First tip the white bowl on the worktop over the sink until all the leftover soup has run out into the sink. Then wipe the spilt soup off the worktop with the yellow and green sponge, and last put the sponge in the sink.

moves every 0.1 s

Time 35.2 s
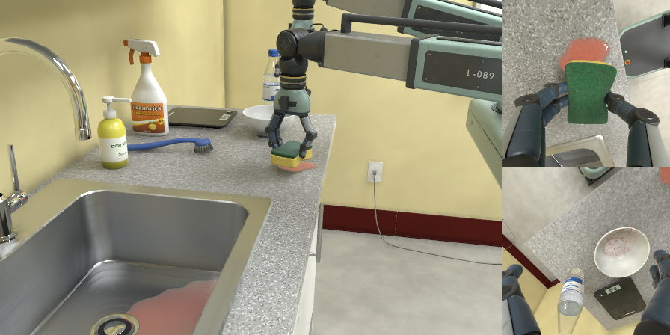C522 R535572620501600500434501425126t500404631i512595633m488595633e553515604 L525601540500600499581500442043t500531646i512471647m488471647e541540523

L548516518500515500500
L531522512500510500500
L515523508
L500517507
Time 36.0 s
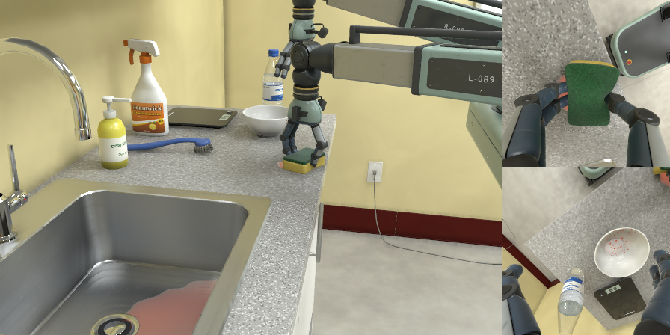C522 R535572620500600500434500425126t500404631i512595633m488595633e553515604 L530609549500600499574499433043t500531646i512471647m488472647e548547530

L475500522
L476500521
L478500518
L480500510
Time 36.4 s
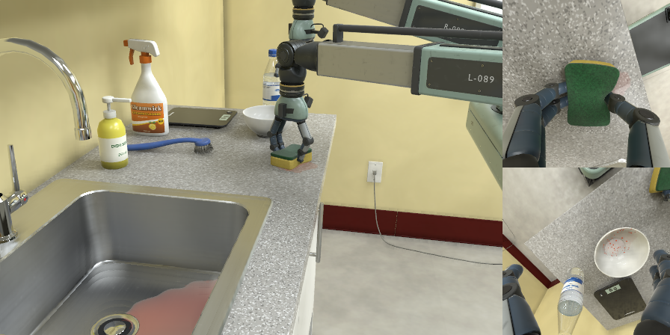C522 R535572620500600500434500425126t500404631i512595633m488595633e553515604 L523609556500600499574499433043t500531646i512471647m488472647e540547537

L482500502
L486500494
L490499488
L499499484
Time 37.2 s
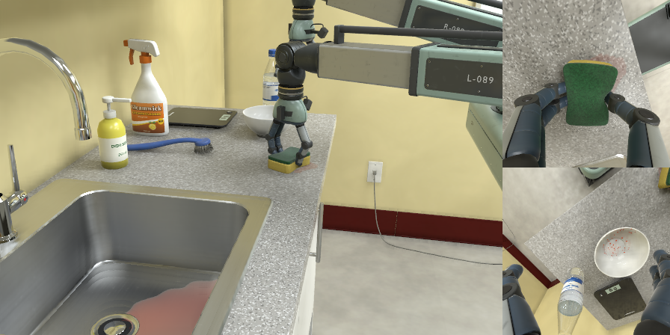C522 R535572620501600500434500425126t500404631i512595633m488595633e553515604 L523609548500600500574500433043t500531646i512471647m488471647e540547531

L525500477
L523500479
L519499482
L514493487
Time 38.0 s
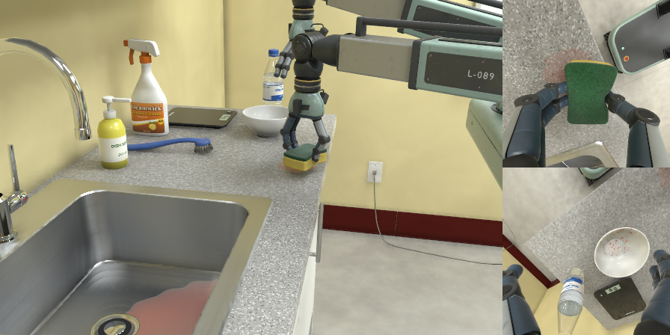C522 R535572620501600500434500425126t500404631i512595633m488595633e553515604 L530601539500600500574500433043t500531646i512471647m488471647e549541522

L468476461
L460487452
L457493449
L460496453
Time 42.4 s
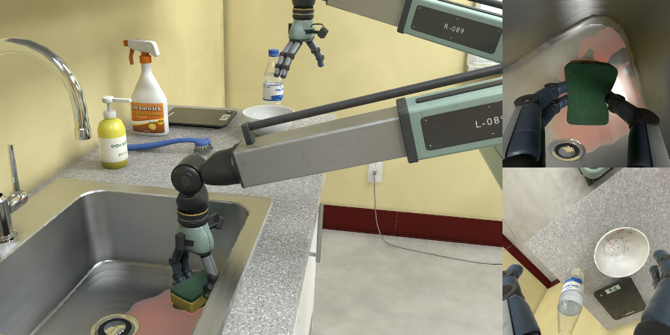C522 R535572620501600500434501425126t500404631i512595633m488595633e553515604 L472651474500600500575500433044t500532646i512471647m488471647e495583469

Lt500512500i500487500m500487500
Lt500513499i500486499m500486499
Lt500511499i500488499m500487499
Lt500506499i500494499m500493499
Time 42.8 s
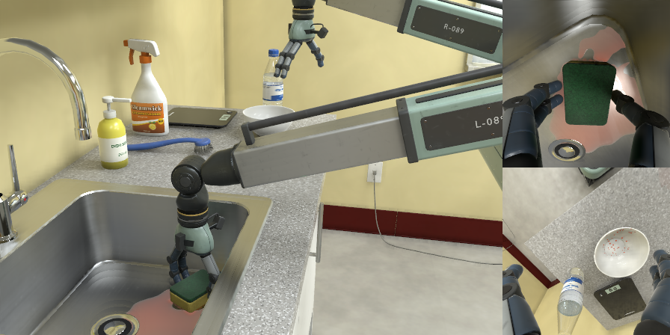C522 R535572620501600500434501425126t500404631i512595633m488595633e553515604 L472652474500600500575500433074t500546646i512456647m488456647e495583469

Lt500502500i500498500m500498500
Lt500499500
L501493500
L501483500
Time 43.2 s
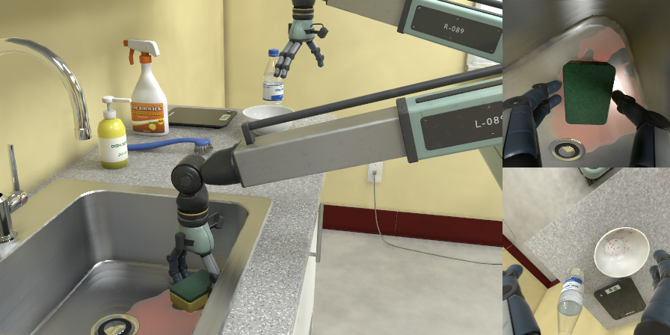C522 R535572620501600500434501425126t500404631i512595633m488595633e553515604 L472651474500600500575500433075t500546645i512455647m488455647e495583469

L502468500
L503454500
L504443499
L504436499
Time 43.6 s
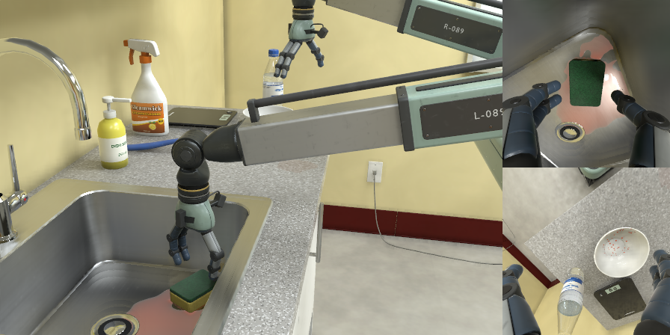C522 R535572620501600500434501425126t500404631i512595633m488595633e553515604 L473636474500600500575500433074t500546645i512455647m488455647e496572469

L504432499
L504430499
L505430499
L506430499
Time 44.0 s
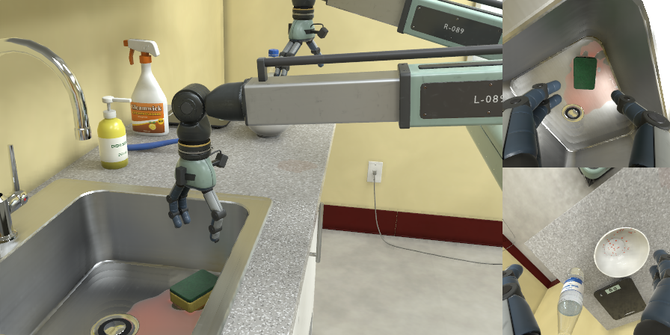C522 R535572620501600500434501425126t500404631i512595633m488595633e553515604 L474615474500600500575500433074t500546645i512455647m488455647e498554469

L511432497
L520434496
L530441493
L538450492
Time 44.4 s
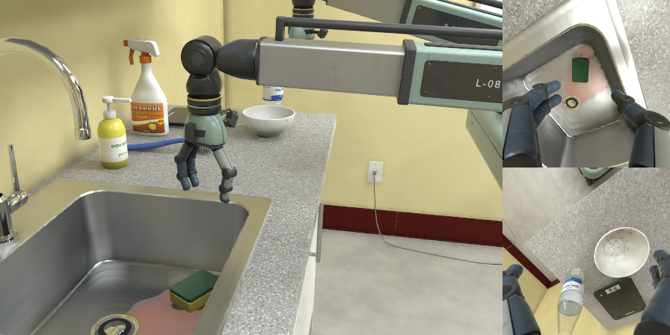C522 R534572620501600500434501425126t500404631i512595633m488595633e553515604 L479596473500600500575500433074t500546645i512455647m488455647e504536468

L540462491
L535472492
L526481494
hold
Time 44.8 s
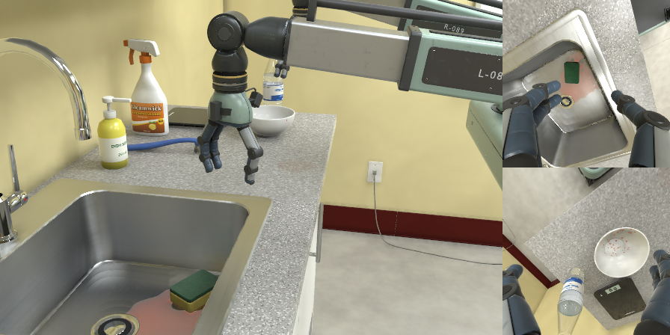C522 R535572620501600500434501425126t500404631i512595633m488595633e553515604 L490586470500600500575500433074t500546645i512455647m488455647e515527465

hold
L502498499
hold
hold
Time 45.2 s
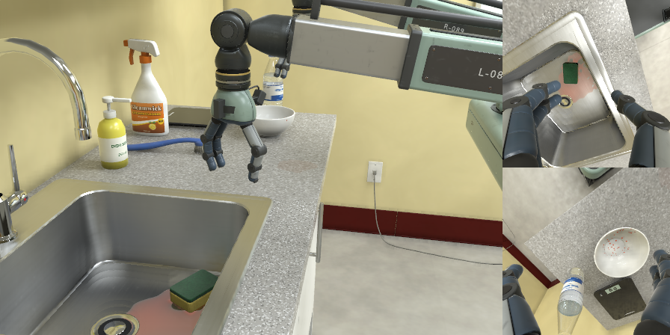C522 R535572620501600500434501425126t500404631i512595633m488595633e553515604 L492585470500600500575500433074t500546645i512455647m488455647e516526465

hold
hold
hold
hold
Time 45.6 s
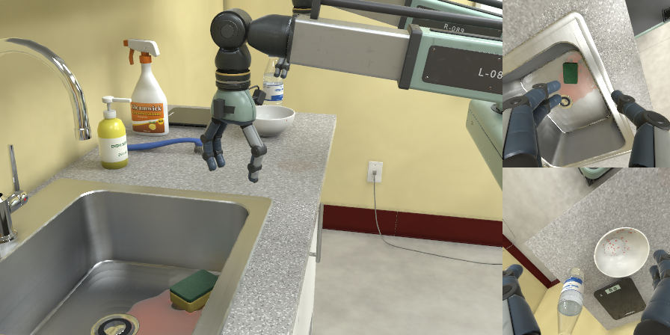C522 R535572620501600500434501425126t500404631i512595633m488595633e553515604 L492585470500600500575500433074t500546645i512455647m488455647e516526465

hold
hold
hold
hold
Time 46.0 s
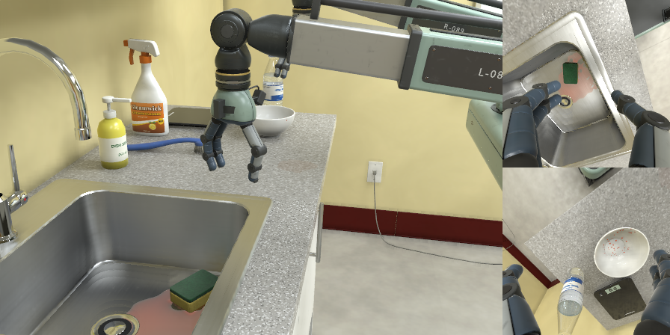C522 R535572620501600500434501425126t500404631i512595633m488595633e553515604 L492585470500600500575500433074t500546645i512455647m488455647e516526465

hold
hold
hold
hold
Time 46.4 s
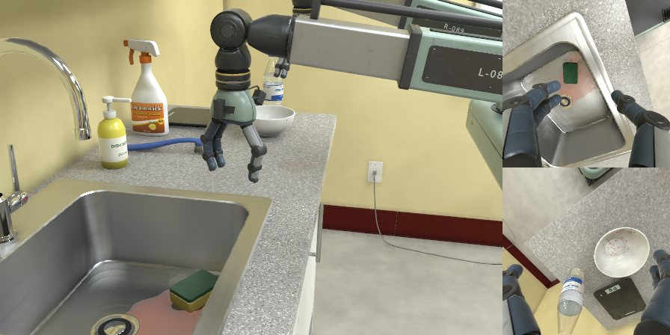C522 R535572620501600500434501425126t500404631i512595633m488595633e553515604 L492585470500600500575500433074t500546645i512455647m488455647e516526465

done
